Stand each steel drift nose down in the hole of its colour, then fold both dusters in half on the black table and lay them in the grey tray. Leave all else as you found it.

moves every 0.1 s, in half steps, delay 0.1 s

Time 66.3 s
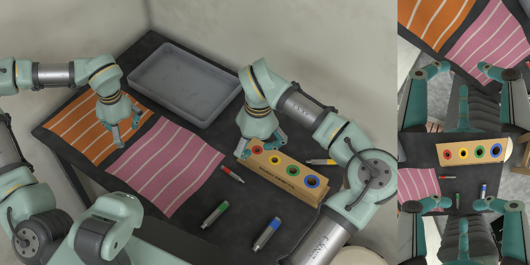C555 R522729402500600499551499414041t500470633i524514632m476514632e568677350 L435747428500600500583500556060t500538647i533481647m467481647e367679409

R475546533502402501500t500505498i491495496m509495496
R473552532502404501500t500501500i500501500m500501500
R476558531502404501500t500501500
R474564530500404500500
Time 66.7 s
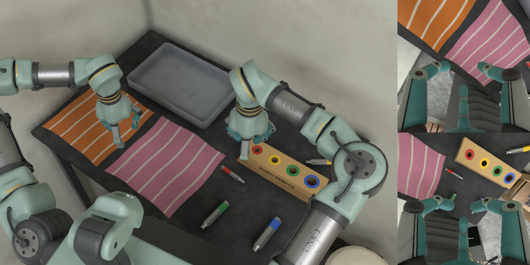C555 R518736407500600500584500445034t500473632i520512631m480512631e564680355 L435747428500600500583500556060t500538647i533481647m467481647e367679409

R474568530500402500500i503501501m497501501e476546537
R473574532500402500500e473548539
R473580532500402500500
R473584532500402500500
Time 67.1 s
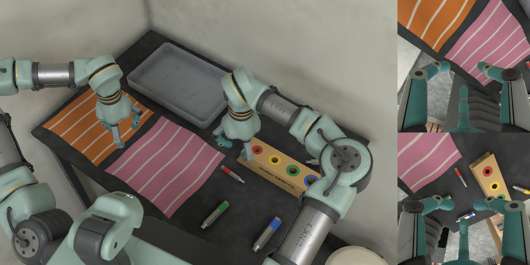C555 R514749413501600500600499501040t500472632i524514632m476514632e560686360 L435747428500600500583500556060t500538647i533481647m467481647e367678409

R473588532502404501500
R474592530502404501500
R477596529502408501500
R478598528500416500500
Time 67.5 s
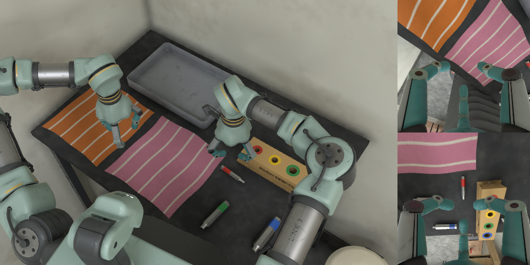C555 R510763419500600500587500550040t500472632i524514632m476514632e555694365 L435747428500600500583500556060t500538647i533481647m467481647e367678409

R482592523500432500500
R487582516500448500500
R492560508502468501500
R497542501
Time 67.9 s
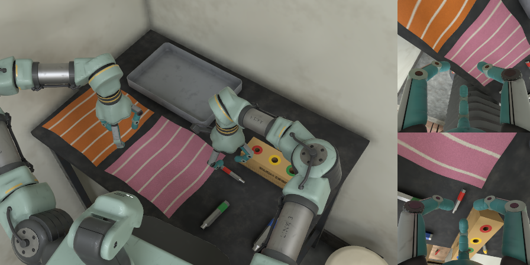C555 R507775422501600500568500574040t500472632i524514632m476514632e551702369 L435747428500600500583500556060t500538647i533481647m467481647e367678409

R499522497
R499510497
hold
R499500497500500500500 L501498498
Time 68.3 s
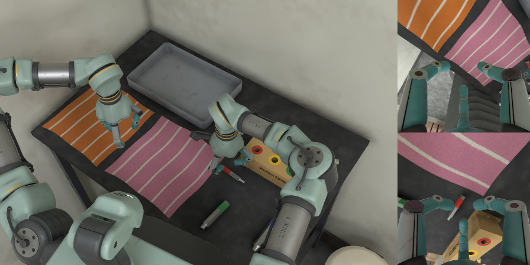C555 R507780422500600500564500577040t500472632i524514632m476514632e551704369 L435747428500600500583500556060t500538647i533481647m467481647e367678409

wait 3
R502496496
L502496496
R502492494 L502494494
hold
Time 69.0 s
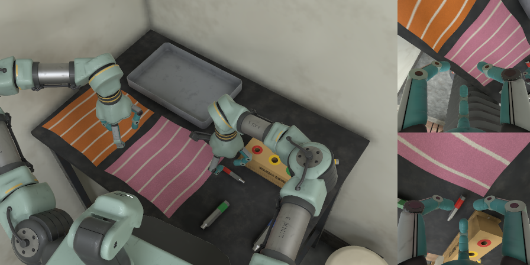C555 R507780422500600500564500577040t500472632i524514632m476514632e551704369 L435747428500600500583500556060t500538647i533481647m467481647e368678409

R502494494
hold
hold
hold
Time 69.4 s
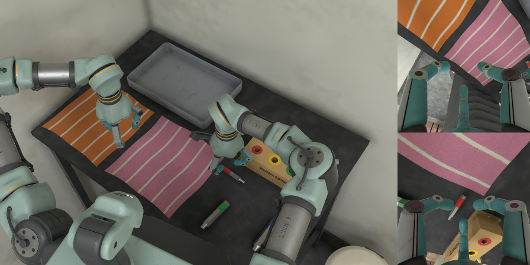C555 R507779422500600500564500577040t500472632i524514632m476514632e551704369 L435747428500600500583500556060t500538647i533481647m467481647e368678409

R502502496
R502508496
R503518497
R503526499
R503534499
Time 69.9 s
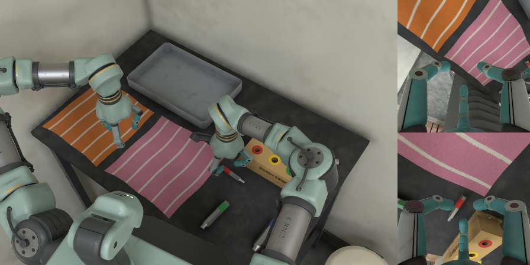C555 R507782422500600500564500577040t500472632i524514632m476514632e551705369 L435747428500600500583500556060t500538647i533481647m467481647e368678409

R503536499
R503534499
R501528498
R500518496
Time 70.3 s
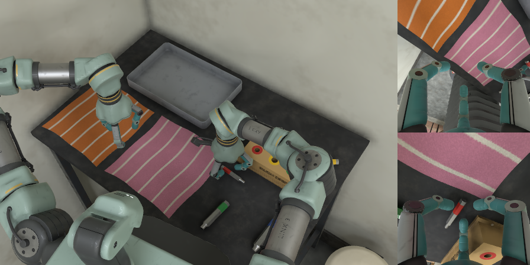C555 R507788422500600500564500577040t500472632i524514632m476514632e551709370 L435747428500600500583500556060t500538647i533481647m467481647e368678409

R500510496
hold
R501502498
hold
hold
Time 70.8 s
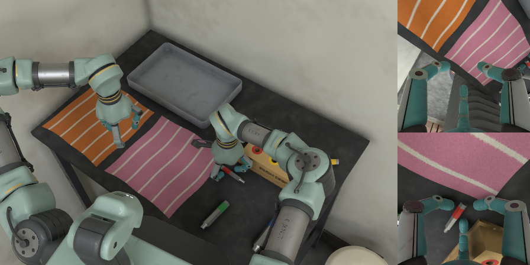C555 R507789422500600500564500577040t500472632i524514632m476514632e551710370 L435747428500600500583500556060t500538647i533481647m467481647e368678409

Ri500500501
Rt500500501
hold
R502500496m500501501
Rt500504501i497498501m503499501
Rt500505500i496498500m504498500
Rm504498500
Rt500504500i495498500m505497500
